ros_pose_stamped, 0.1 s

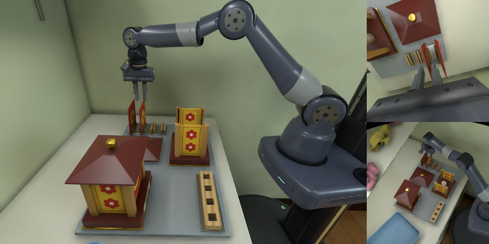R 617 -273 176, 0 0 -100, 99 -16 0, 20. Base. Camera 563 449 477, -15 -85 -50, -99 15 4
pose: {position: {x: 0.6172, y: -0.2734, z: 0.1764}, orientation: {x: -0.760, y: -0.650, z: 0.000, w: 0.001}}
gripper: {position: 0.0198}
base: {forward: 0.0000, left: 0.0000, turn_left: 0.000}

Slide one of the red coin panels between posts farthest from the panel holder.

pose: {position: {x: 0.6176, y: -0.2730, z: 0.1728}, orientation: {x: -0.760, y: -0.650, z: 0.000, w: 0.001}}
base: {forward: 0.0001, left: 0.0000, turn_left: 0.000}
